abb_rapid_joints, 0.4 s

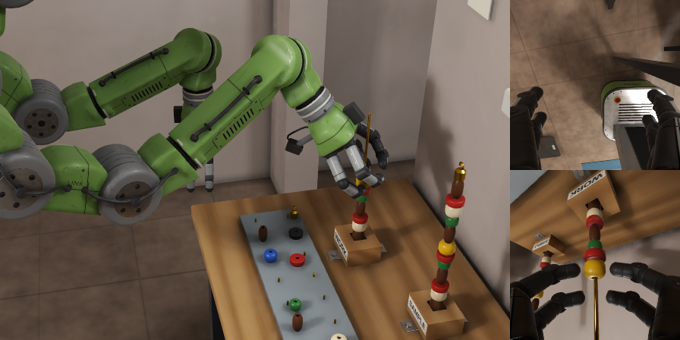R joints -27 17 35 70 115 111 92, 666 -36 154, 61 -23 -76, 34 94 -1, 32, tips 18 -24 131, 18 25 131, -18 21 129, -18 -20 129. L joints 14 -35 62 85 57 -145 131, 383 271 4, 0 0 -100, -5 -100 0, 126, tips 18 74 147, 18 -74 147, -18 -74 147, -18 74 147. Torso joints 604. Base. Camera 384 -1052 843, 7 84 -54, 100 -8 0
T_ROB_R: MoveAbsJ [-26.9,17.1,35.1,69.7,115.2,111.3,91.9], vmax, fine, tool0;
T_ROB_R: g_MoveTo 32.1;
T_ROB_R: Set_thumb [18.4,-23.5,130.7];
T_ROB_R: Set_index [18.4,24.6,130.8];
T_ROB_R: Set_middle [-18.4,20.6,129.1];
T_ROB_R: Set_ring [-18.4,-20.3,129.5];
T_ROB_L: MoveAbsJ [13.5,-34.9,61.6,84.8,57.4,-144.6,131.0], vmax, fine, tool0;
T_ROB_L: g_MoveTo 126.1;
T_ROB_L: Set_thumb [18.4,74.0,146.6];
T_ROB_L: Set_index [18.4,-74.0,146.6];
T_ROB_L: Set_middle [-18.4,-74.0,146.6];
T_ROB_L: Set_ring [-18.4,74.1,146.5];
Set_torso [603.9];
Set_base [0.0,0.0,0.0];

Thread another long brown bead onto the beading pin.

T_ROB_R: MoveAbsJ [-27.5,15.9,35.7,70.7,114.4,112.1,91.8], vmax, fine, tool0;
T_ROB_R: g_MoveTo 30.3;
T_ROB_R: Set_index [18.4,23.6,130.8];
T_ROB_R: Set_middle [-18.4,22.6,130.7];
T_ROB_R: Set_ring [-18.4,-22.7,130.4];
T_ROB_L: Set_index [18.4,-74.1,146.5];
T_ROB_L: Set_middle [-18.4,-74.1,146.5];
Set_base [0.0,0.1,0.0];
